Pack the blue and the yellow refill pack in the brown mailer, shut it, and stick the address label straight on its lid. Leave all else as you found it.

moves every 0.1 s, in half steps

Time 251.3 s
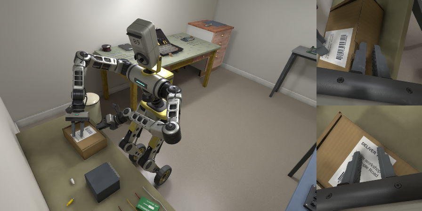C537 R406696428505581441401498490029e389631528 L425703453416554497546574548012e526660409

R531516532
R532516533 L497500497500500500500
R533516535
R531516534
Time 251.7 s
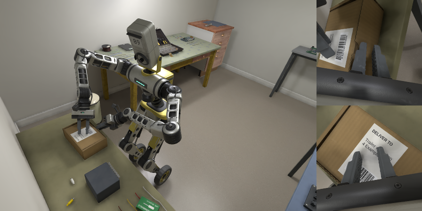C537 R412696434505581441401498490029e389627531 L425703453416554498547574548012e526660409

R531514534
R529514533e504486507
R525512528e504488507 L500500497
R517504519e501492507 L508498503
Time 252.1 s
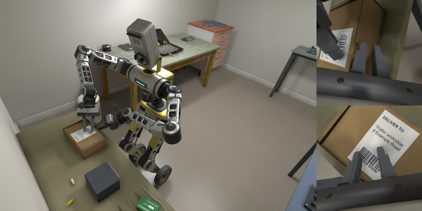C537 R417697440505581441401498490029e390624534 L425703453416554498547574548012e526660409

R509492513e499494508 L519496510
R502482509e499494511 L525494513
R500476506e499494511 L525496513
R500486503e498496507 L515498508
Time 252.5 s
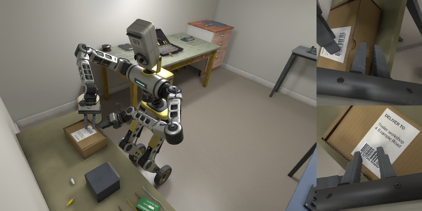C537 R418694442506582443401500490028e390622536 L430702455416554497546575548012e529661409

Re500498503 L505500503
hold
hold
R495488512500500500540 L507486493500500500540
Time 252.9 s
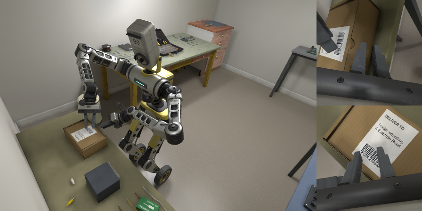C537 R418693442506582443401500490028e390622536 L430702455416554497546574548012e529661409

R489476526500500500540 L517472483500500500540
R483460544500500500533 L527452473500500500530
R480450555 L536438465
R478444562 L539432463
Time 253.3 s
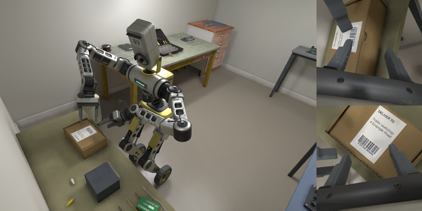C537 R414685450506582443401500490069e388620547 L436693450416554497546574548060e540654409

R478448560 L538436464e574454514
R482460546 L530450471
R488474532 L520466480
R495488515 L509484489
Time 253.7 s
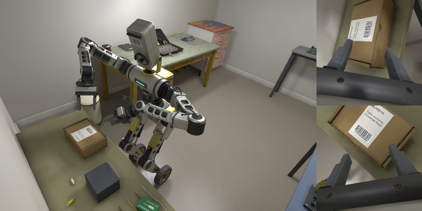C537 R410676461506582443401500490069e387620561 L443682444416554497546574548060e553647412

hold
R499500499
hold
hold
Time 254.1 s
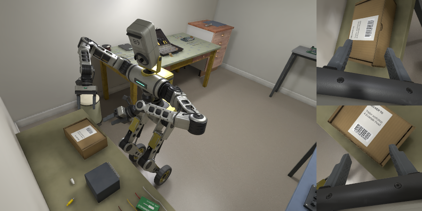C537 R410675461506582443401500490069e387620561 L443681443416554497546574548060e553646412

hold
hold
hold
hold
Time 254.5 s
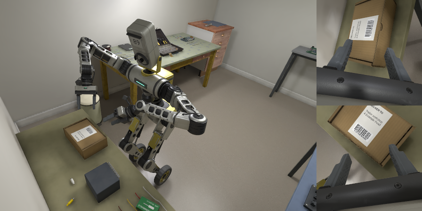C537 R410675461506582443401500490069e387620561 L443681443416554497546574548060e553646412

hold
hold
hold
hold
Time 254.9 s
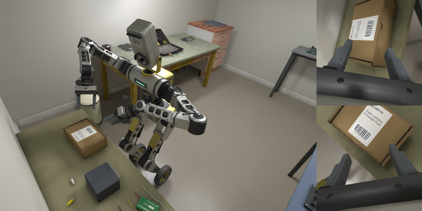C537 R410675461506582443401500490069e387620561 L443681443416554497546574548060e553646412

done
